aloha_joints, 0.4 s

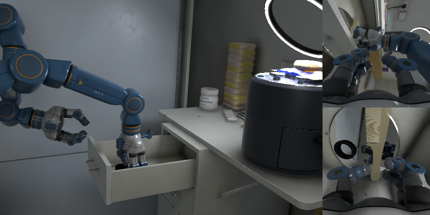R joints -25 79 -49 49 34 66 71, 640 -70 63, 2 5 -100, 23 -97 -5, 26, tips 0 -25 108, 15 24 110, -15 24 110. L joints -5 48 16 138 7 -79 148, 492 -18 186, 93 -30 -21, 20 -7 98, 20, tips 0 22 116, 15 -21 117, -15 -20 117. Torso joints 15. Camera 314 -992 516, 41 88 -25, 91 -41 5
[-0.088, 0.838, 0.288, 2.413, 0.128, -1.375, 2.580, 0.17, 0.000, 0.022, 0.116, 0.015, -0.021, 0.117, -0.015, -0.020, 0.117, -0.439, 1.378, -0.856, 0.848, 0.600, 1.145, 1.243, 0.23, 0.000, -0.025, 0.108, 0.015, 0.024, 0.110, -0.015, 0.024, 0.110, 0.015]

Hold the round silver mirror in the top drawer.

[-0.088, 0.838, 0.288, 2.413, 0.128, -1.376, 2.580, 0.18, 0.000, 0.023, 0.115, 0.015, -0.021, 0.117, -0.015, -0.020, 0.117, -0.387, 1.452, -0.836, 0.771, 0.602, 1.150, 1.259, 0.23, 0.000, -0.026, 0.108, 0.015, 0.024, 0.110, -0.015, 0.024, 0.110, 0.015]
